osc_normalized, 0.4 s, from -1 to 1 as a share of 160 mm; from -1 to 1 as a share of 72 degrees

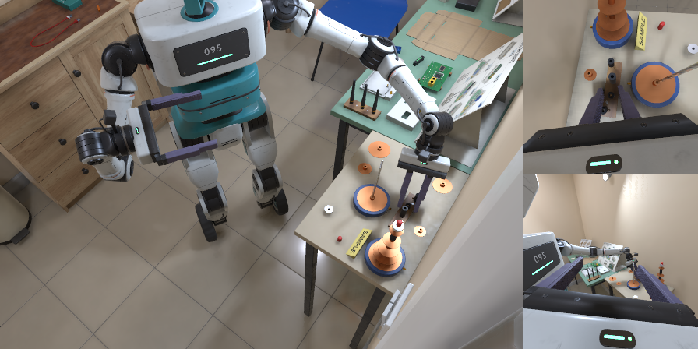R 368 -91 396, 3 100 -7, 97 -5 -24, 128. L 601 402 29, 34 -32 -88, -69 -73 1, 35. Base. Camera 1034 -142 1074, -56 14 -82, 36 93 -8

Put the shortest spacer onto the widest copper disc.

[0.000, 0.000, 0.000, 0.000, 0.000, 0.000, -1.00, 0.001, -0.001, 0.001, 0.000, 0.000, 0.000, 1.00, 0.000, 0.000, 0.000]
